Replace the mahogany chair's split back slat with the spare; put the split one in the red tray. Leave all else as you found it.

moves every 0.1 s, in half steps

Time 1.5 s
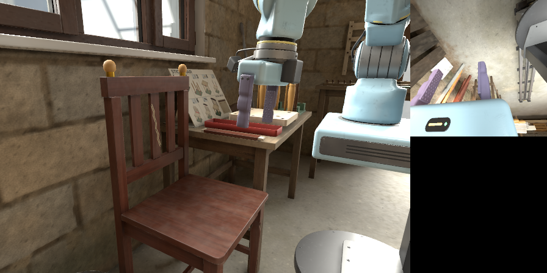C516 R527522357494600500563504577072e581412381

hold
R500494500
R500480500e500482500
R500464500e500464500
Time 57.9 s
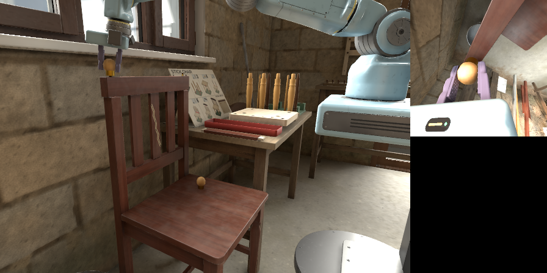C516 R435502430485599501596514526032e524445434

R491498516527398506500
R490496515527398503500
R488496511521414500500
R491498508517434499510
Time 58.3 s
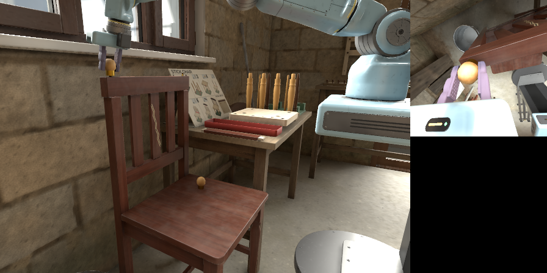C516 R433502432481598506557506582032e524444435

R495498506510462501500
R499500504
R504502501499516501500
R508502500492542503500
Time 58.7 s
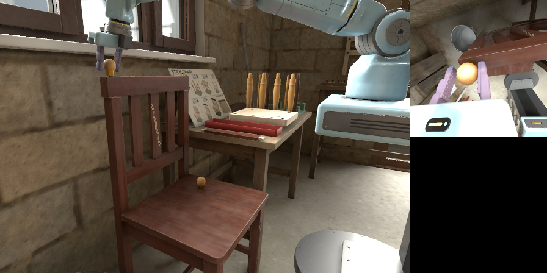C516 R433502433479598507555505584042e525443436

R510502495485566508500
R509504490479586511500e513466474
R508504485478592513500e513468458
R505500483477592514500e511472464
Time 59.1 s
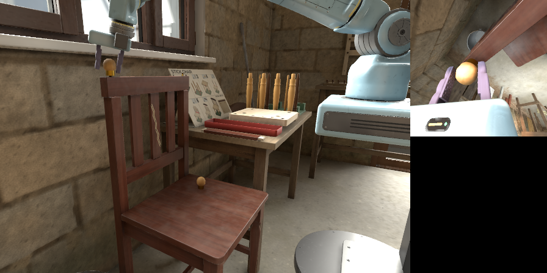C516 R435503430476597507592520534042e527437431

R502500486477590514500
R498502485478590515500
R496502483477590517500
R495502485476592518500
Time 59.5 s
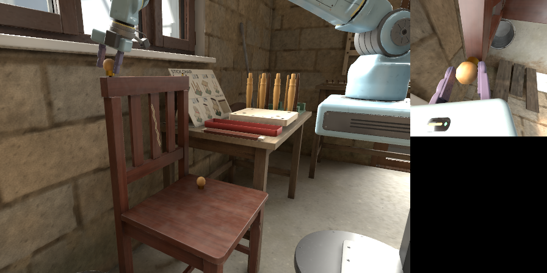C516 R435503427470595509588531465042e529433425

R492500485477592520500
R488500487477592520500
R485500490476594521500
R484498494477594523500
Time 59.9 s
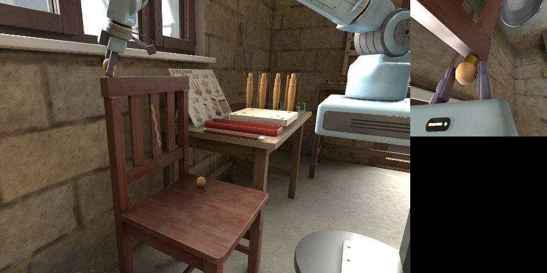C516 R432503425464592516538530413042e529434417

R484496494476592524500
R484494497475594526500
R482496502475596528500
R483494504478594528500
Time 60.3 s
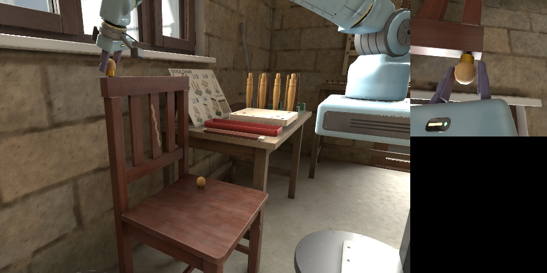C516 R428502425461588527467514407042e528440409

R489496506482578524500
R493498507484558518460
R499498507491532510460
R502498507496510504460
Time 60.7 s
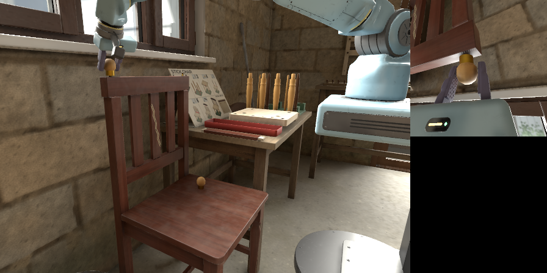C516 R427501427463587533434500425033e527446407

R503500500499484501464
R503500494500462500500
R504500493501438499500
R507502493501422499500
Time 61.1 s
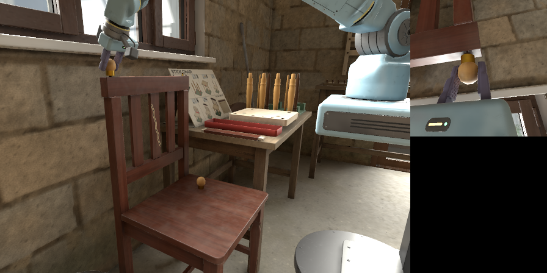C516 R428501426454587518463500407032e530437409

R509502492501414499500
R510502495501414499500
R511502497501418499500
R510502498503418500500
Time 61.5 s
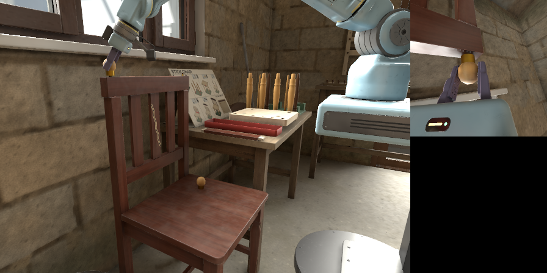C516 R431501424452587488524499403032e532427428

R510502501503418500500
R510502504503420500500
R510502504500418500500
R509502505500430500500
